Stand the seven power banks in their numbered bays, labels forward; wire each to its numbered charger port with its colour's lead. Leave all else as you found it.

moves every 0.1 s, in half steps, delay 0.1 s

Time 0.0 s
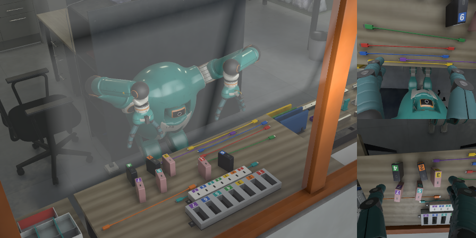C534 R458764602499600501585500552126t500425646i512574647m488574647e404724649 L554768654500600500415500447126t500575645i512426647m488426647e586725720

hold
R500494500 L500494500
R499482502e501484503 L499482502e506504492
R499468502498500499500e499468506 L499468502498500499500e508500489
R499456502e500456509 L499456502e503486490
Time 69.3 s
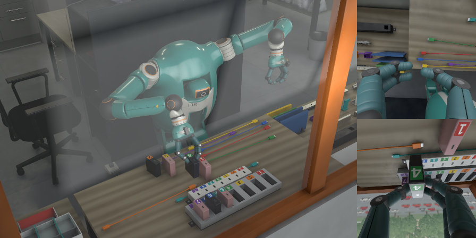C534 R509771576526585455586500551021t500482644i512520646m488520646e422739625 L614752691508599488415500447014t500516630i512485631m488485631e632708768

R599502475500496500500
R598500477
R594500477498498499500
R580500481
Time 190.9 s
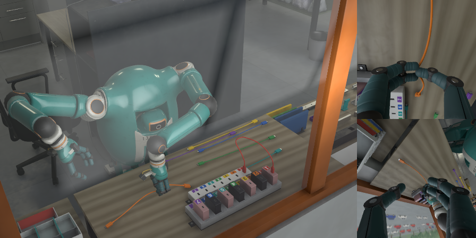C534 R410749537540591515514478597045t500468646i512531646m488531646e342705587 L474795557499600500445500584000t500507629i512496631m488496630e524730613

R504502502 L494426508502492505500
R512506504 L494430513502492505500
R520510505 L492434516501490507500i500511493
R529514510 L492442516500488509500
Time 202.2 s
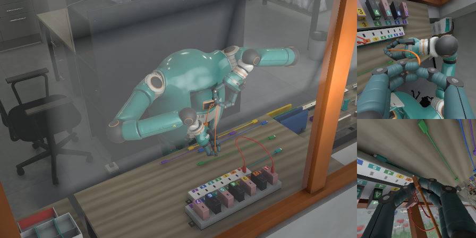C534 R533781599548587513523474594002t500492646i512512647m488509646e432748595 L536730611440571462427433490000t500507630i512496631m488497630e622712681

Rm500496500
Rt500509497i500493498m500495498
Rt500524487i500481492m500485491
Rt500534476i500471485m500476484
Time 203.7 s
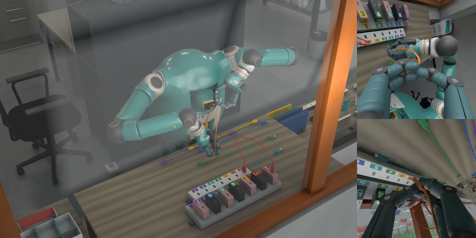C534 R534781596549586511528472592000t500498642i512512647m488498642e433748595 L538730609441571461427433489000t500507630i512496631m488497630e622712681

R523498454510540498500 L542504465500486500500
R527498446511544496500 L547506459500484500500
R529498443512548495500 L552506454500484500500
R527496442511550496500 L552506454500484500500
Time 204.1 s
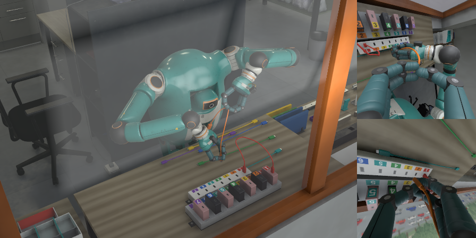C534 R540780585553585501556464575000t500498642i512512647m488498641e438750593 L548732600446571455429433480000t500507630i512496631m488497630e623714682

R529496443511552496500 L552506454500482500500
R529498443513552496500 L553508453500482500500
R530498445513548496500 L552508454498484499500
R531500451511544496500 L553510462498486499500
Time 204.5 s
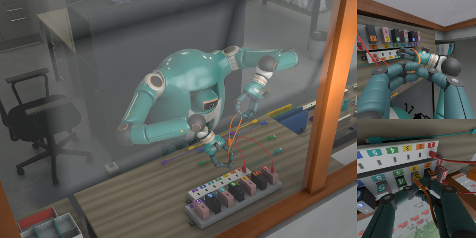C534 R545780573553584490576457549000t500498642i512512647m488497641e443750592 L559733591451571449432433472000t500507630i512496631m488497630e623714681

R535502462508540497500 L553512471500488500500
R539504475508534497500 L557516479500490500500
R543506486505528498500 L559520489t500487491
R547510496505522498500 L559524498500496500500
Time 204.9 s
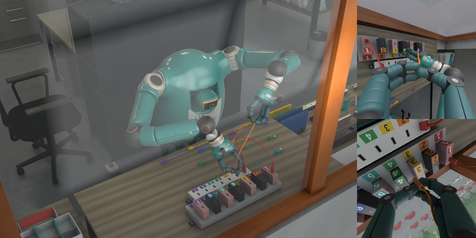C534 R554780564550584479586453518000t500498642i512513647m488497641e456751590 L572737583456571445434433466000t500507630i512496631m488497630e625718682

R548512506504516497500 L561526504
R549510513503512499500e546500498 L559528507
R550510516503510499500 L558528509
R546510514503510499500 L556526508
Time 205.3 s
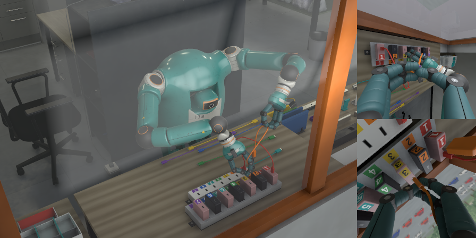C534 R564782565548584476588452507000t500498642i512513647m488497641e464752589 L584742584457571444435433465000t500507630i512496631m488497631e628721685

R543510513503510499500 L551526505
R535506511501508498500 L540520505
R528504507501506498500 L531516505
R518504504 L521510504
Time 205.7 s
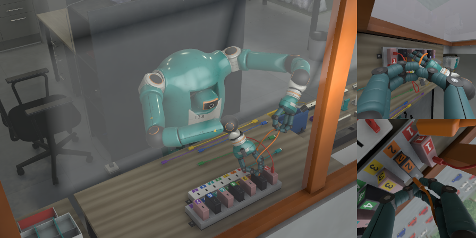C534 R573784568547585474588452500000t500498642i512513647m488497641e474753590 L595748586457571444435433465000t500507630i512496631m488497631e632726689

R510504503500502500500 L513508502
R504500502
hold
hold
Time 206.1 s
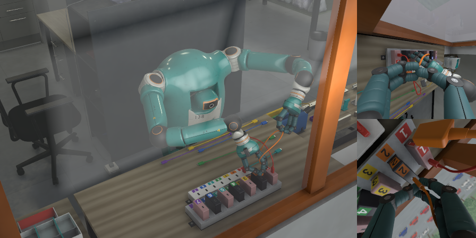C534 R576785568546584473587452498000t500498642i512513647m488497641e476753590 L598749586457571444435433465000t500507630i512496631m488497631e632727690

hold
hold
hold
hold
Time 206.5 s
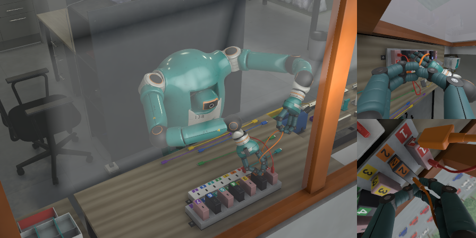C534 R576785568546584473587452498000t500498642i512513647m488497641e476753590 L598749586457571444435433465000t500507630i512496631m488497631e632727690

hold
hold
hold
R500502496502498501500
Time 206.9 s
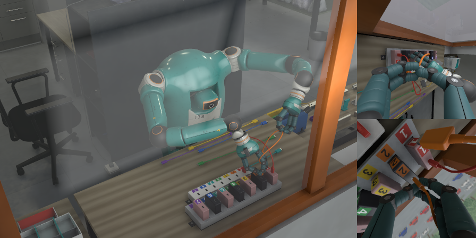C534 R576785568546584473587452498000t500498642i512513647m488497641e476753590 L598749586457571444435433465000t500507630i512496631m488497631e632727690

R501502494501498503500
R501502494499498502500
R501502494499496502500
R500502496
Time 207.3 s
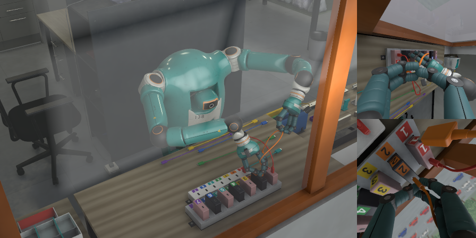C534 R576785567546585474588453499000t500498642i512513647m488497641e477753590 L598749586457571444435433465000t500507630i512496631m488497631e632727690

hold
hold
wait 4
R500500500499500502500
R498502499
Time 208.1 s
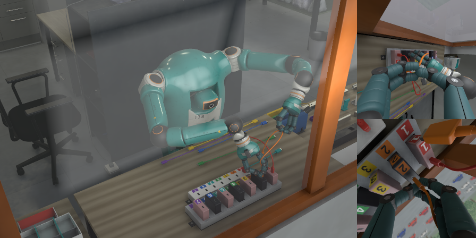C534 R576786567546585474588453501000t500498642i512513647m488497641e477753590 L598749586457571444435433465000t500507630i512496631m488497631e632727690

hold
R498504499
R500506500
R500508500
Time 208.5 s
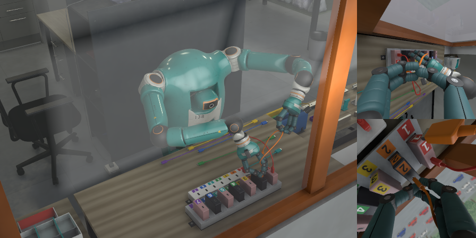C534 R576786567545585474589454501000t500498642i512513647m488497641e477753590 L598749586457571444435433465000t500507630i512496631m488497631e632727690

R500510500
hold
R500508500
hold
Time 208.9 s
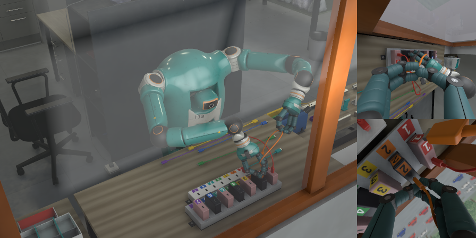C534 R576787567545585474588453501000t500499642i512513647m488497641e477753591 L598749586457571444435433465000t500507630i512496631m488497631e632727690

hold
R500512500
R500516500503500499500
R498522499504500497500
R499530497504500497500
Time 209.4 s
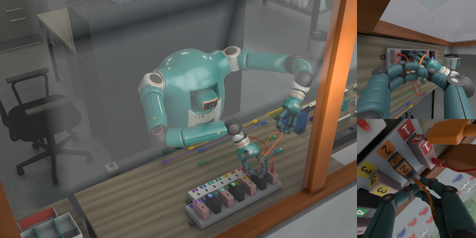C534 R575788567546585475588452500000t500500641i512514647m488496641e476754591 L598749586457571444435433465000t500507630i512496631m488497631e632727690

R499528497504500497500
R499526497503500499500t500526480m500484490
hold
hold
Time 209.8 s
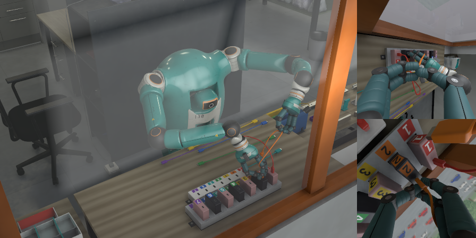C534 R575789567549584476586450500000t500502640i512516647m488496640e475756591 L598749586457571444434433465000t500507630i512496631m488497631e632727690

hold
hold
R501520498
R501520498499500502500
R500520500495500502500
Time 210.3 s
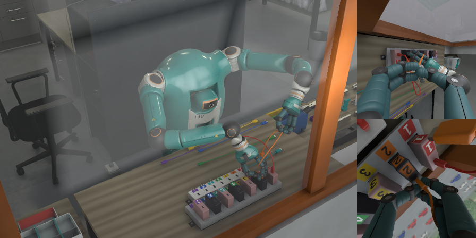C534 R575789567549584476587450500000t500502640i512516647m488496640e475756591 L598749586457571444435433465000t500507630i512496631m488497631e632727690

R500518500494500504500
R501516503494500504500
R501512503492502503500
R501510503493500501500
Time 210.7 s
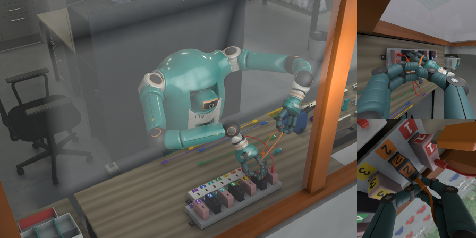C534 R575789567548582470587451504000t500502640i512516647m488496640e474756591 L598749586457571444435433465000t500507630i512496631m488497631e632727690

R501506503495500502500t500525480i500464481
R499504502t500515489i500473487m500493496
R501500503497500501500t500494501i500491496m500512504
Rt500478505i500505499m500525506
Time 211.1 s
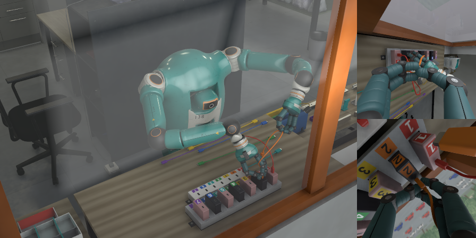C534 R575789567548582468587451505000t500501640i512515647m488496641e474756591 L598749586457571444435433465000t500507630i512496631m488497631e632727690

R499500502t500475505i500507499m500527506
R499496502t500478505i500508499m500530506
R499496502t500486503i500505500m500515502
R498492504i500502500m500503500
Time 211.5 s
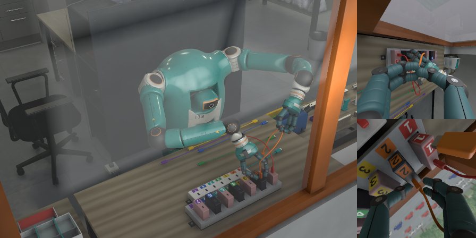C534 R575788568547582467587451505029t500478645i512522646m488525647e474755591 L598749586457571444435433465000t500507630i512496631m488497631e632727690

R496480507t500499501m500497500
R492474516i500499500 L496500500504496504500
R489470526500498500500t500497500i500503500m500502500 L489502499508490511500e496492498
R483470529499494502500 L482502500514484516500
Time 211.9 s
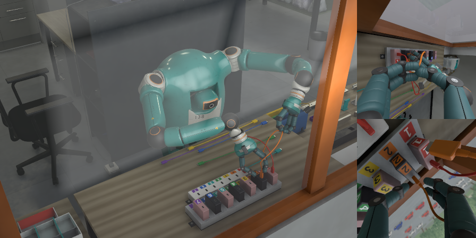C534 R574783570548582467587451505029t500476646i512522646m488523647e474754590 L597749586457571445437432462000t500507630i512496631m488497631e632726690

R476470530499490502500t500496500i500504501m500504500 L476500499520480523500
R467476526498484504500t500494500i500507500m500506500 L470504498526474529500
R462476521497478505500 L465500498529466535500
R459478511496474507500 L461498498532462538500
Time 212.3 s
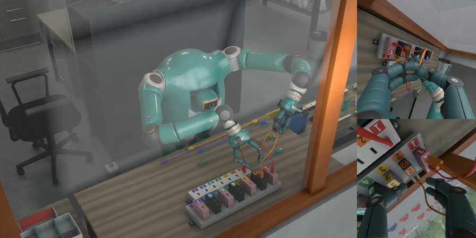C534 R567776577549582472587454517042t500470646i512529646m488529647e467750589 L590749586452571448464430438000t500507630i512496631m488497631e630724687

R457480501494468508500i500502500 L458500499534462539500
R455482495494464508500 L458502499536462540500
R454484493494464508500 L459502497536462540500
R454484493494464508500 L456502498536462540500
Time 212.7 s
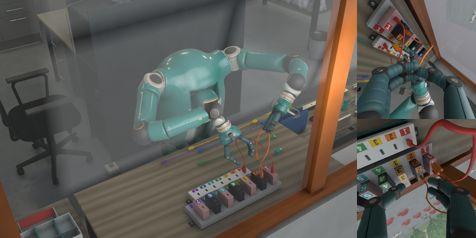C534 R557772577551584481582460541046t500468646i512531646m488531647e457746589 L581749586445568452505445416000t500507630i512496631m488497631e628724685

R454484493493464510500 L458500499536462540500
R455482491493464510500 L460500500534462539500
R455482491495462511500 L458502499536460540500
R454482493496462509500 L458502499536460540500
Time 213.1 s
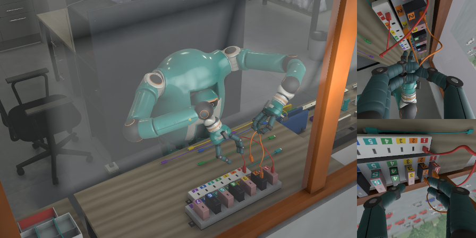C534 R548768576549586489572467562046t500468646i512531646m488531647e450743590 L573749585440564452539471412000t500507630i512496631m488497631e628723684

R456484494494464508500 L458500499535462542500
R461484494494468508500 L462500501532464538500
R462486495494470508500 L466502501529468535500e499486502
R469488495495474506500 L471500499524474528500e497484501
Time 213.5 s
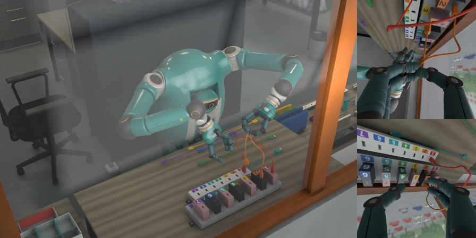C534 R539765574546589498555474580046t500468646i512531646m488531647e445740591 L564749585435558450565508425000t500507630i512496631m488497631e627723684

R476492495497480505500 L479500498519478521500e498490499
R484494496498486504500e495488502 L485500499513486515500
R492496498499492502500 L491500500507492508500
L497500501503496504500
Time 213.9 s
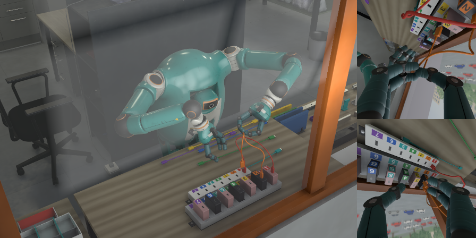C534 R534763574543590502543477587046t500468646i512531646m488531647e442738591 L559748585434554448573528437000t500507630i512496631m488497631e627720684

R500502500499500502500
R500502500
hold
hold
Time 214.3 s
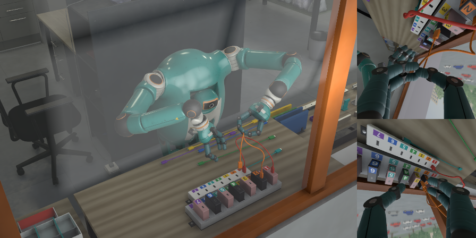C534 R534763574542591502543478587046t500468646i512531646m488531647e442738591 L559749585434554448573529438000t500507630i512496631m488497631e627720684

hold
hold
hold
hold
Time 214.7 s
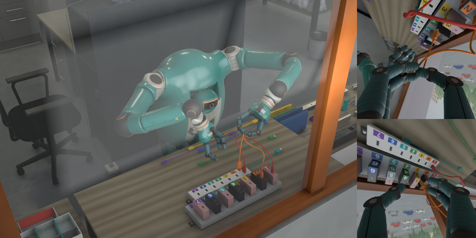C534 R534763574542591502543478587046t500468646i512531646m488531647e442738591 L559749585434554448573529438000t500507630i512496631m488497631e627720684

hold
hold
hold
R507506499499496497500
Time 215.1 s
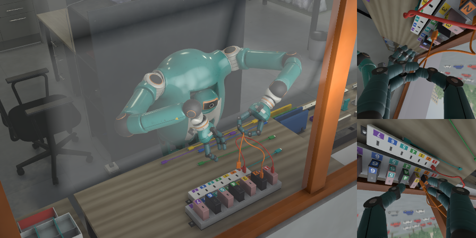C534 R534763574542591502543478587046t500468646i512531646m488531647e442738591 L559749585434554448573529438000t500507630i512496631m488497631e627720684

R519514498498492495500
R534526499496488494500
R547536499496484491500
R555542498494486490500
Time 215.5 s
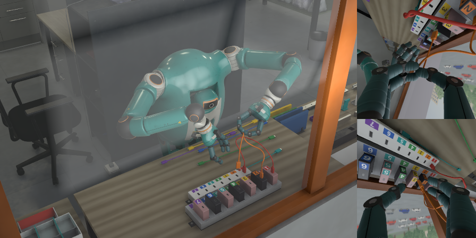C534 R539767574546589503536478591046t500468646i512531646m488531647e445740591 L559749585434554448573529438000t500507630i512496631m488497631e627720684

R555542501495490493500
R550532503497494496500
R543524504
R528518503
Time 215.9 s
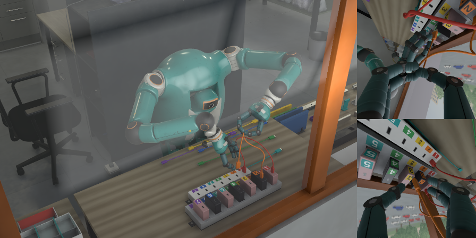C534 R552775574549587504529479594046t500468646i512531646m488531647e454747589 L559749585434554448573529438000t500507630i512496631m488497631e627720684

R514510503
R506504501 L498500499
hold
hold
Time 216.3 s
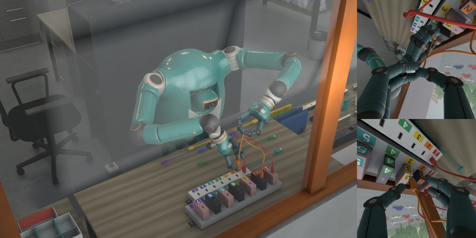C534 R554777574549587504529479593046t500468646i512531646m488531647e456748589 L559749585434554448573529438000t500507630i512496631m488497631e627720684

hold
hold
R498500499t500509500i500492500m500491500
R499500497498502499500t500512500i500488500m500488500
R497498496t500511500i500488500m500489500
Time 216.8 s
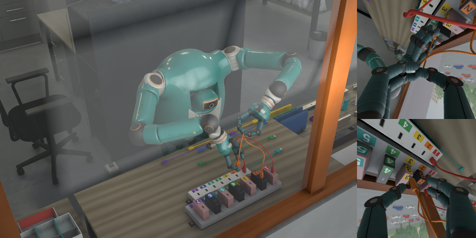C534 R554777574549587504529479593038t500472646i512528646m488527647e456748589 L559749585434554448573529438000t500507630i512496631m488497631e627720684

R497498496t500510497i500492498m500492498
R498500499500502500500t500503500i500498500m500497500
R500500500t500509497i500494498m500493498
Rt500518493i500486496m500486495
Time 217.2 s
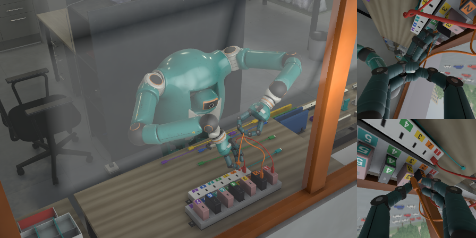C534 R554777574550587503530480593019t500482645i512518646m488518646e455748589 L559749585434554448573529438000t500507630i512496631m488497631e627720684

Rt500502500i500498500m500498500
Rt500511496i500491497m500491497
Rt500521488i500481491m500483493
Rt500530479i500474486m500475486
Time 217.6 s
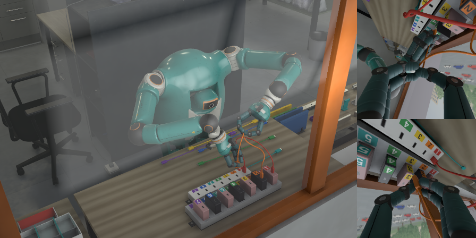C534 R554777574550587503530480593001t500492642i512512644m488509644e455748589 L559749585434554448573529438000t500507630i512496631m488497631e627720684

Rt500526481i500473485m500481489
Rt500526482i500472486m500482490
hold
hold
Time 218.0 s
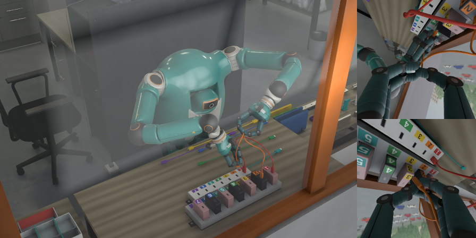C534 R554777574550587503530480593000t500497640i512513645m488501641e455748589 L559749585434554448573529438000t500507630i512496631m488497631e627720684

Ri500470485 Lt500490492i500508494m500507495
Lt500502497i500496498m500495498
Lt500516499i500483499m500482500
Lt500521501i500478500m500478500
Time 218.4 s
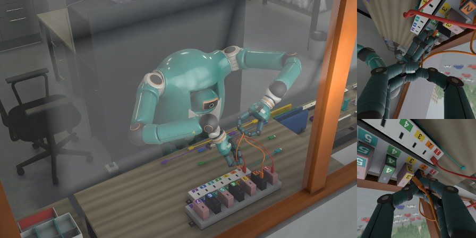C534 R554777574550587503530480593000t500497640i512513646m488500641e455748589 L559749585434554448573529438000t500507628i512495629m488495629e627720684

Li500481501m500481501
Rt500526481i500470483m500483490
Lt500503501
Lt500501500i500499500
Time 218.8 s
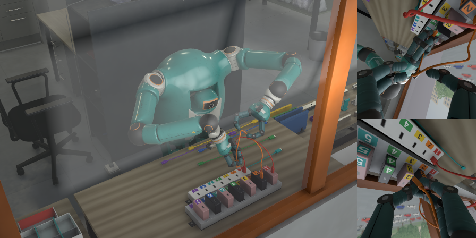C534 R554777574550587503530480593000t500497640i512513646m488500641e455748589 L559749585434554448573529438036t500527630i512474630m488474630e627720684

hold
Lt500500499
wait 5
L502498501
R497500501500502500500 L508494506
R493502501502506501500 L516488513
R484504505505514498500 L523480521
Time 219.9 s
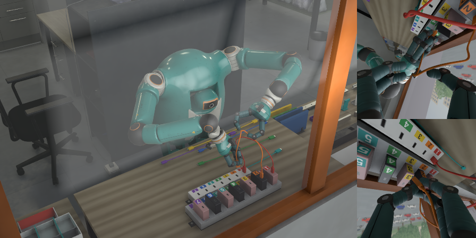C534 R553777574550587502531480593000t500497640i512513646m488500641e455748589 L560748585434554448573529438036t500527629i512474630m488474630e627720685

R471506508510526498500 L531474527501502498500
R461508512514536498500 L531470531500508496500
R453510512517544497500 L528474534496518489500
R453514514517546497500 L520484532493530483500
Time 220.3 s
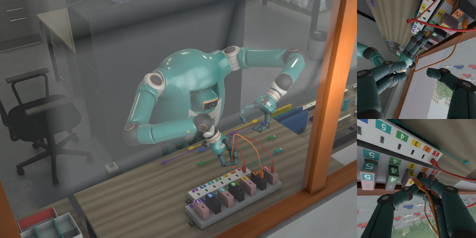C534 R548778575551586499547473584000t500497640i512513646m488500641e448749591 L566743591434555449572527436036t500527629i512474630m488474630e631718690

R458516512518548496500e448494514 L510490530492540476500
R470522510520548496500 L501496530492548471500
R483530507520548496500 L498496530490550470500
R498536504519548498500 L498498530488552470500
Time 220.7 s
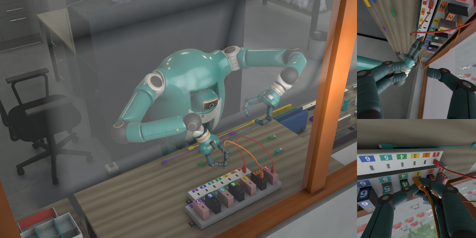C534 R538782578551585491575461553000t500497640i512513646m488500641e436749594 L568740599432566468550510414036t500527629i512474630m488474630e629717687

R508540502519548498500 L498500530489552468500
R517540502517544497500 L496498530489552468500
R521540506515540496500 L496498530489552468500
R528532512513534497500 L496498530490550470500
